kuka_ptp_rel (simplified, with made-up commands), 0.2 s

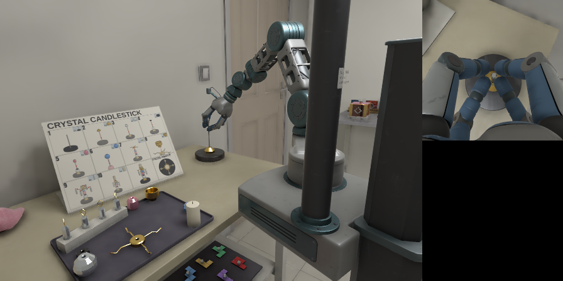R joints 48 -37 25 105 -31 20 103, 672 -49 157, 47 41 -78, 3 -90 -44, 15, tips 0 -18 156, 17 0 156, 0 17 156, -17 0 156. Torso joints 577. Base. Camera -323 558 421, 82 -51 -28, -54 -84 -4

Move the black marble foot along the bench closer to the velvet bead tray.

PTP_REL {A1 0.19, A2 0.00, A3 0.07, A4 0.11, A5 -0.31, A6 -0.47, A7 -0.17}
GRIP(9.8)
SET_thumb({thumb_x 0.0, thumb_y 0.7, thumb_z 0.3})
SET_index({index_x -1.0, index_y 0.0, index_z 0.1})
SET_middle({middle_x 0.0, middle_y -1.3, middle_z 0.1})
SET_ring({ring_x 1.5, ring_y 0.0, ring_z 0.0})
